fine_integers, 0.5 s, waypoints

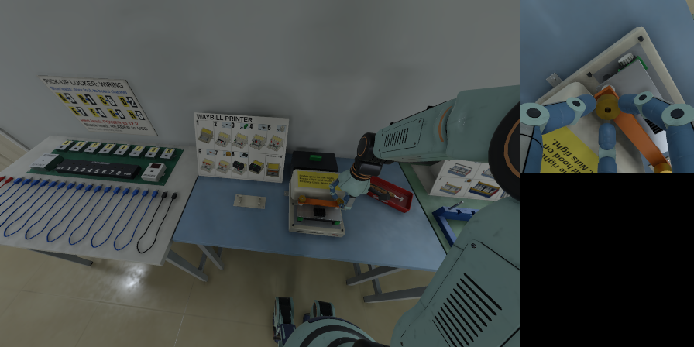R 399 -49 139, 0 0 -100, -40 92 0, 27, tips 0 -22 146, 18 10 146, -19 11 146. Base. Camera 50 217 692, 63 6 -78, 9 -100 0
39932,-4914,13891,6397,-30707,4,2708,0,-2153,14624,1848,1031,14613,-1906,1083,14637,0,0,0

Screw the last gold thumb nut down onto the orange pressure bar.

39919,-4921,12893,17810,-25826,-7,2737,0,-2167,14626,1856,1042,14609,-1914,1094,14633,20,9,0
